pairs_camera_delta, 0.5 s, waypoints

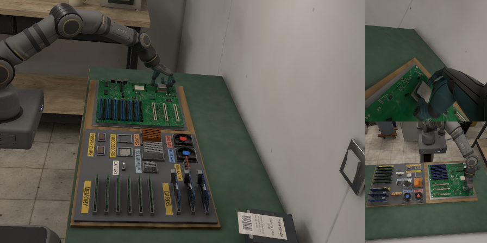R -81 -133 1756, -14 86 49, 98 6 17, 20, tips 14 17 91, 15 61 92, 5 36 55. Base. Camera 798, 13 -86 -49

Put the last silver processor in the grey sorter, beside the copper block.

position x=+3 y=-15 z=-9 grip=-15 thumb thumb_x=+1 thumb_y=+8 thumb_z=-2 index index_x=+1 index_y=-10 index_z=-3 middle middle_x=+0 middle_y=+1 middle_z=-2 | base forward=+0 left=+0 turn_left=+0.0
